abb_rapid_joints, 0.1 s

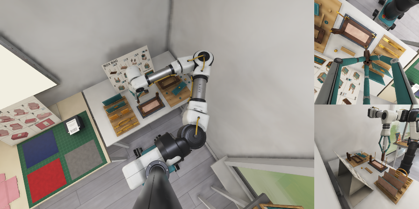R joints 99 47 -103 130 88 -77 -9, 463 -111 238, 4 7 -100, -3 100 7, 16, tips 0 -10 198, 14 9 200, -15 8 200. Torso joints 463. Base. Camera 27 -36 1156, 31 -18 -93, -50 -87 0
MoveAbsJ [98.6,47.2,-102.6,130.1,88.5,-77.2,-9.1], vmax, fine, tool0;
g_MoveTo 16.1;
Set_thumb [0.0,-10.0,198.4];
Set_index [13.8,9.3,199.7];
Set_middle [-14.6,8.4,200.4];
Set_torso [462.5];
Set_base [0.0,0.0,0.0];

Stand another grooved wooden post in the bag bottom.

MoveAbsJ [98.2,47.2,-103.0,130.1,87.7,-76.9,-9.0], vmax, fine, tool0;
g_MoveTo 1.5;
Set_thumb [0.0,-5.8,197.0];
Set_index [3.7,5.4,196.3];
Set_middle [-5.2,4.8,197.5];
Set_base [-0.2,0.1,0.0];
